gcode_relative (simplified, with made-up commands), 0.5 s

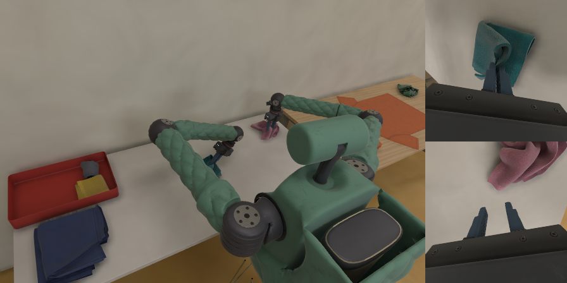R 782 -497 925, 0 0 -100, 9 -100 0, 35. L 705 -41 867, 2 58 -81, -3 -81 -58, 4. Base. Camera -257 600 1990, 64 -41 -65, -48 -88 9

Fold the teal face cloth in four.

T1 G91 G1 X-0.1 Y-0.1 Z0.0
T2 G91 G1 X-0.9 Y-17.6 Z-29.7 A3.7 B-0.3 C-0.3 S0.0
